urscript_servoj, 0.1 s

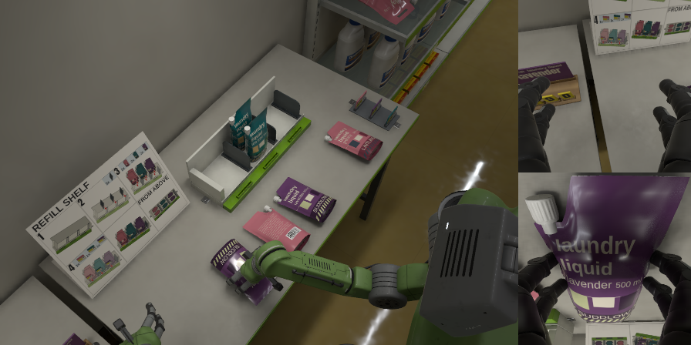R joints -28 -14 48 76 23 -109 -26, 518 -25 823, 39 -3 -92, 6 100 0, 97, tips 18 -58 147, 18 55 146, -18 56 147, -18 -55 146. L joints 28 -25 95 55 63 -108 92, 580 332 1063, 69 -17 -71, -23 -97 0, 124, tips 19 70 147, 18 -70 146, -18 -70 147, -18 70 146. Torso joints 684. Base. Camera 141 410 2195, 34 -45 -83, -80 -60 0
servoj([-0.4845, -0.2423, 0.8322, 1.3231, 0.4044, -1.9007, -0.4552]) # right
rq_move(59) # right
set_thumb([0.018, -0.058, 0.147]) # right
set_index([0.018, 0.055, 0.146]) # right
set_middle([-0.018, 0.056, 0.147]) # right
set_ring([-0.018, -0.055, 0.146]) # right
servoj([0.4940, -0.4282, 1.6582, 0.9588, 1.0938, -1.8823, 1.5993]) # left
rq_move(4) # left
set_thumb([0.019, 0.070, 0.147]) # left
set_index([0.018, -0.070, 0.146]) # left
set_middle([-0.018, -0.070, 0.147]) # left
set_ring([-0.018, 0.070, 0.146]) # left
set_torso([0.684])
set_base([0.000, 0.000, 0.0000])

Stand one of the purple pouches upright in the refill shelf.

rq_move(82) # right
set_thumb([0.018, -0.051, 0.147]) # right
set_index([0.018, 0.049, 0.146]) # right
set_middle([-0.018, 0.049, 0.147]) # right
set_ring([-0.018, -0.048, 0.146]) # right
rq_move(3) # left
set_thumb([0.019, 0.070, 0.146]) # left
